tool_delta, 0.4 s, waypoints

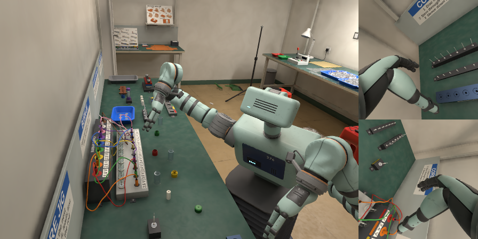R -96 413 794, -51 86 -1, 1 0 -100, 81, tips 13 -10 103, 20 89 104, 5 90 106. L 262 471 398, 0 100 0, 79 0 62, 81, tips 13 10 103, 20 -89 104, 6 -89 105. Base. Camera 747, 2 45 89, 100 -5 0

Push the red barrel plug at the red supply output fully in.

R522494483500501500500t500499500i500501501m500500500 L500500500500500500500t501500500i500500500m500500500 B500500500
